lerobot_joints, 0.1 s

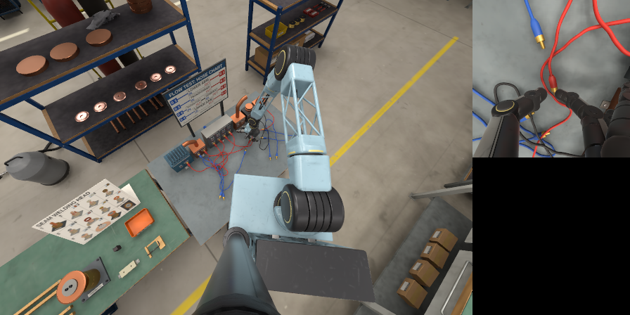R joints -5 76 11 97 -57 13 9, 642 148 54, 0 0 -100, 58 81 0, 14, tips 0 -20 176, 30 125 157, 0 17 178, -30 119 162. Torso joints 905. Base. Head 5 68. Camera -3 209 1182, 38 4 -92, 10 -100 0
{"j1.pos": -4.7, "j2.pos": 76.1, "j3.pos": 11.3, "j4.pos": 96.9, "j5.pos": -56.9, "j6.pos": 12.9, "j7.pos": 9.4, "grip.pos": 9, "thumb_x.pos": 0.0, "thumb_y.pos": -19.9, "thumb_z.pos": 175.7, "index_x.pos": 30.3, "index_y.pos": 124.8, "index_z.pos": 156.8, "middle_x.pos": 0.0, "middle_y.pos": 17.0, "middle_z.pos": 178.0, "ring_x.pos": -30.3, "ring_y.pos": 118.8, "ring_z.pos": 162.1, "t1.pos": 905.3, "forward.pos": 0.0, "left.pos": 0.0, "turn_left.pos": 0.0, "pan.pos": 5.5, "tilt.pos": 67.5}

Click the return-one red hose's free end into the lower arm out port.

{"j1.pos": -5.3, "j2.pos": 77.4, "j3.pos": 11.6, "j4.pos": 96.5, "j5.pos": -62.4, "j6.pos": 12.5, "j7.pos": 8.2, "grip.pos": 9, "thumb_x.pos": 0.0, "thumb_y.pos": -20.4, "thumb_z.pos": 175.7, "index_x.pos": 30.3, "index_y.pos": 124.5, "index_z.pos": 157.5, "middle_x.pos": 0.0, "middle_y.pos": 17.1, "middle_z.pos": 177.7, "ring_x.pos": -30.3, "ring_y.pos": 124.3, "ring_z.pos": 156.5, "t1.pos": 906.1, "forward.pos": 0.0, "left.pos": 0.0, "turn_left.pos": 0.0, "pan.pos": 5.3, "tilt.pos": 67.5}
